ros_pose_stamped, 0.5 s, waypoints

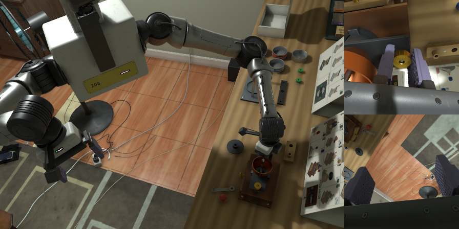R 521 -168 587, 18 19 -96, 4 -98 -18, 94. L 523 421 136, 0 0 -100, -41 91 0, 24. Camera 981 -41 1202, -60 17 -78, 42 90 -14
right_pose: {position: {x: 0.5215, y: -0.1683, z: 0.5872}, orientation: {x: -0.991, y: -0.010, z: -0.094, w: 0.094}}
right_gripper: {position: 0.0940}
left_pose: {position: {x: 0.5232, y: 0.4212, z: 0.1357}, orientation: {x: 0.211, y: -0.977, z: -0.002, w: 0.002}}
left_gripper: {position: 0.0240}

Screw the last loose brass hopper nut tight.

right_pose: {position: {x: 0.5216, y: -0.1683, z: 0.5872}, orientation: {x: -0.991, y: -0.011, z: -0.094, w: 0.094}}
left_pose: {position: {x: 0.5232, y: 0.4207, z: 0.1356}, orientation: {x: -0.337, y: -0.942, z: -0.002, w: -0.003}}
left_gripper: {position: 0.0000}
